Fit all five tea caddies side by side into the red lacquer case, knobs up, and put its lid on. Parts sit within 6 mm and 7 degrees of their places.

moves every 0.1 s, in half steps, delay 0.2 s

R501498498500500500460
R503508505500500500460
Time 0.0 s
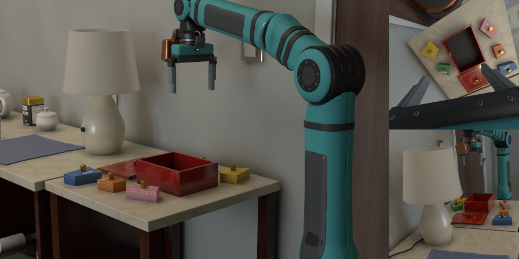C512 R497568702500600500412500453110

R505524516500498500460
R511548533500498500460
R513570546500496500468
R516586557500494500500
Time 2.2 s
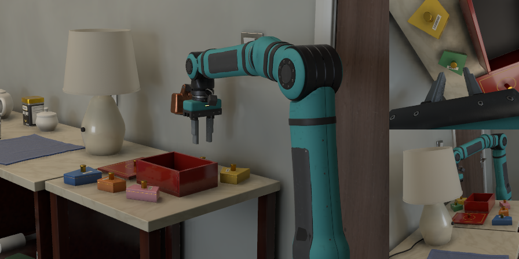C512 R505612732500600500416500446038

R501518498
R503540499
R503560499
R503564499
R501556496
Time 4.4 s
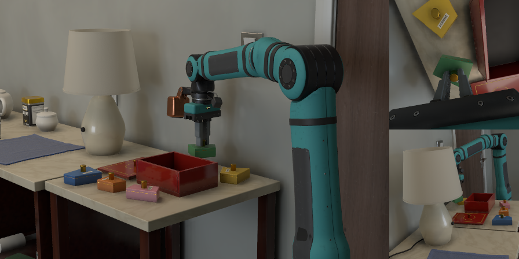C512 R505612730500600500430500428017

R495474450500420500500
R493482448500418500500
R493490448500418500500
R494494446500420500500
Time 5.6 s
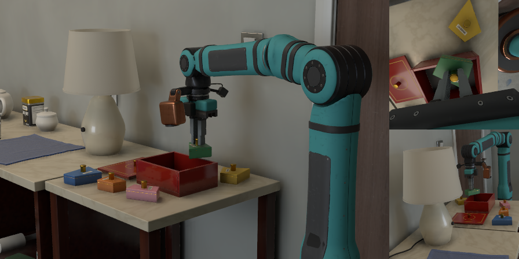C512 R501606703500600501574500433017

R499498470498464499500
R500498485498484499500
hold
hold
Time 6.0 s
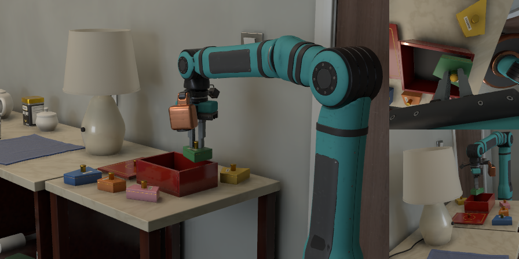C512 R500607696500600501592500460017

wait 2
R501518498
R503536499
R503550499
R504550499
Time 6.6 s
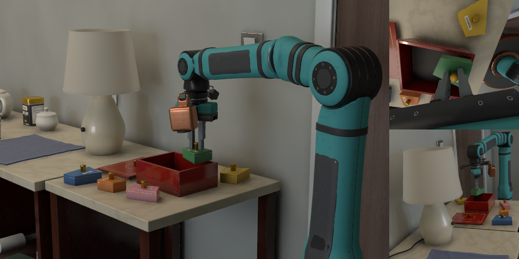C512 R500609695501600500592499461017

R505546497
R505542497
R503536499
R503534499
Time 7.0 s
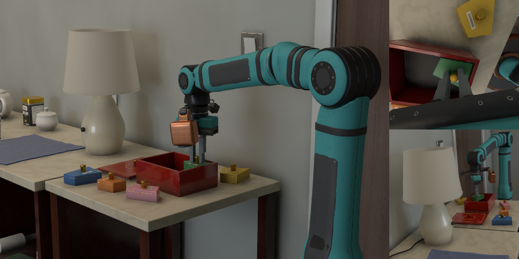C512 R501617695501600500592499461017

R503520499
hold
hold
hold
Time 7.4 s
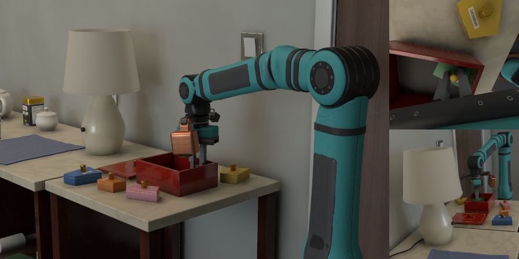C512 R501624695501600500592499461017

R501498498500500500512
hold
hold
hold
R503486499
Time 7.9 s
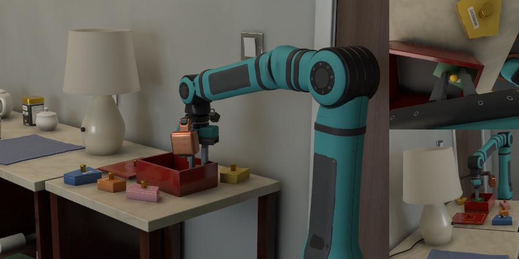C512 R501624695501600500592499461029

R503466499
R492442491499508502500
R475426480499520502500
R449432461500536500500
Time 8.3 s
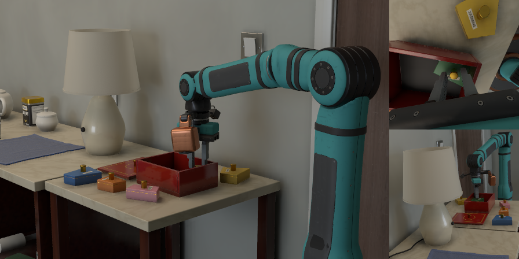C512 R501620695501600500592499461029

R426458441500552500500
R409486428500562500509
R402498424500568500500
R402504424500568500500
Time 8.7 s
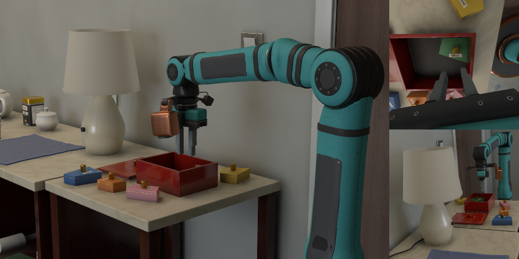C512 R493610689500600500582500443029

R402506424499566502500
R414506432501558503500
R433504446499544502500
R459502464499526502500
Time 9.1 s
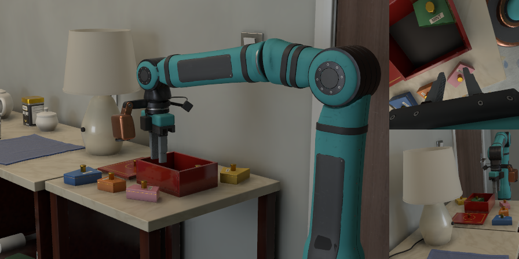C512 R472611673501600500546500411038

R482500484499512502500
R495498494
hold
R503498499
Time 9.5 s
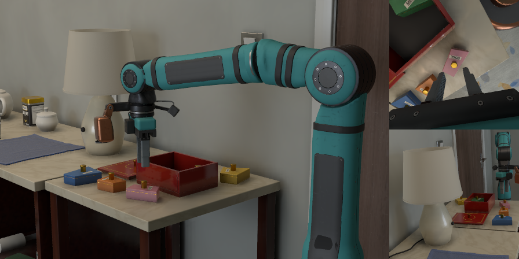C512 R465612667501600500530500405038

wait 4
R504496499
hold
hold
hold
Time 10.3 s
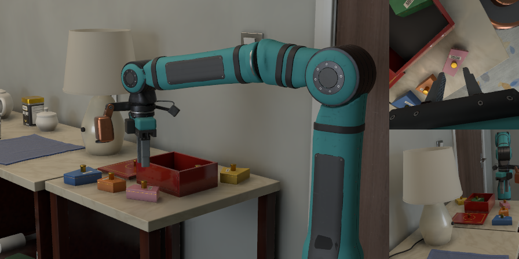C512 R465611667500600500531500405038

R502520501
R502542501
R500562500
R501564498
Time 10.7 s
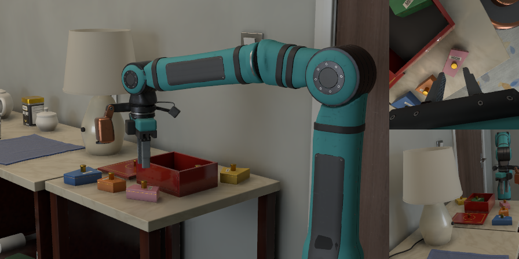C512 R465614668500600500531500405038

R503554499
R503538499500500500490
R503520499
hold
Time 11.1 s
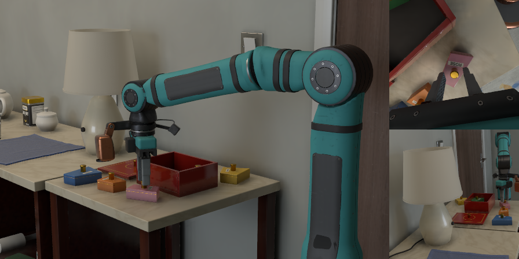C512 R465625668500600500531500405038

hold
R503498499500500500472
hold
hold
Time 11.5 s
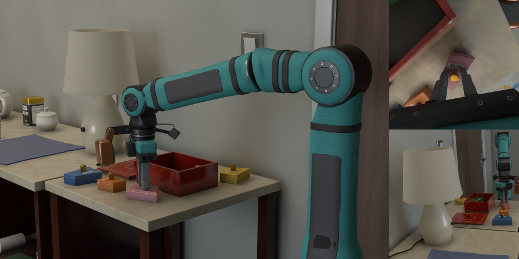C512 R465627668501600500531500405018

hold
R503494499
R503474499
R503452499499502502500
R502432501499514502500
R504428501500532500500
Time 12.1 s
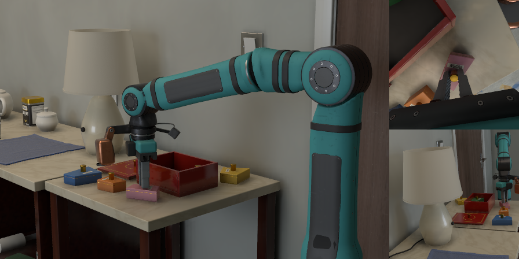C512 R465626668501600500531500405017

R506436506500554500500
R512448510500572500500
R516458517500580500500
R522466524500584500500
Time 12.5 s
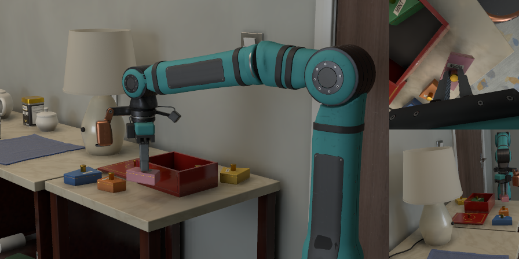C512 R465614668500600500512500401017

R525474529502584501500
R528480532503584499500
R529486534501584498500
R531492535500584500500
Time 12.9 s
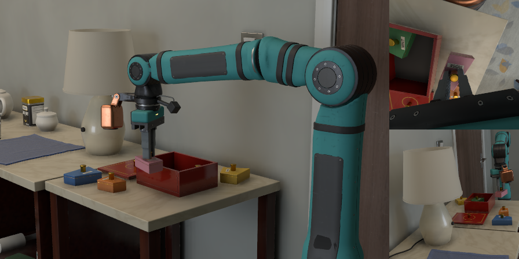C512 R469607672500600499459499409017

R531496535500584500500
R531496535502584501500
R529498534501584498500
R529500534501584498500
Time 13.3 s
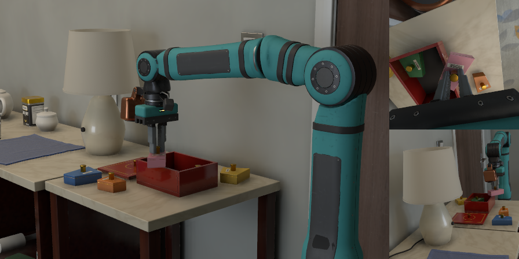C512 R474606679500600499417499444017

R529502534500584500500
R531500535502582501500
R529500534500576500500
R526500531501564498500
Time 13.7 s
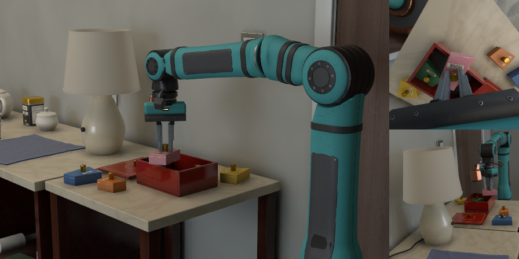C512 R479606686500600499400500496017

R517500520501540498500
R510498507
hold
hold
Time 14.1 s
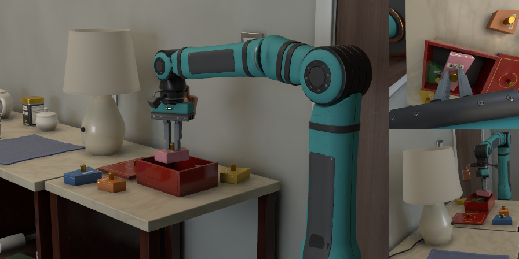C512 R484607692500600500407500538017

hold
R501518498
R499536496500502500500
R499550496
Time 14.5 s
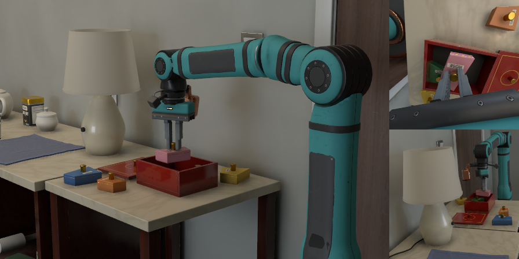C512 R484607692500600500408500539017

R497550495
R499546496
R501542498
R503536499
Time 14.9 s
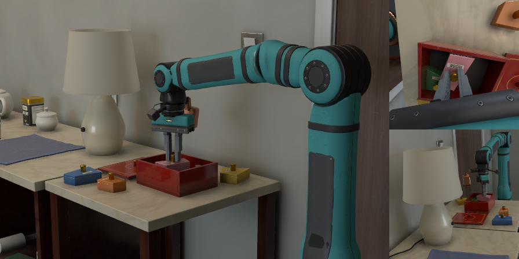C512 R484615692500600500408501540017

R503532499
R501520498
hold
R501500498
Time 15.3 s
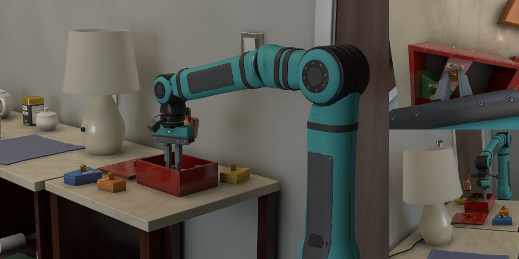C512 R484624691500600500408500540017

hold
hold
R503500499500500500512
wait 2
R501498498
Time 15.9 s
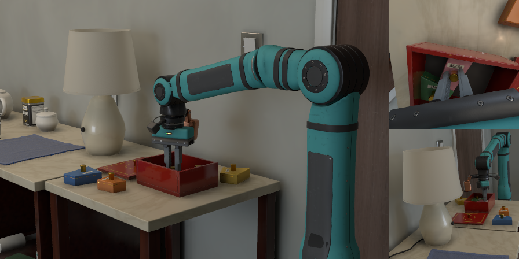C512 R484624691500600500408500540027

R501486498
R501466498
R494440498
R478418497499502502500
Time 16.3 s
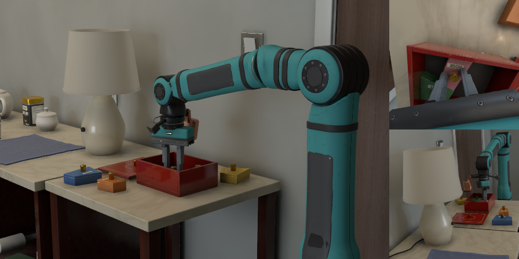C512 R484623691500600500408501540029

R449426495500506500500
R416454493500510500500
R390486491500512500509
R378502489500512500500
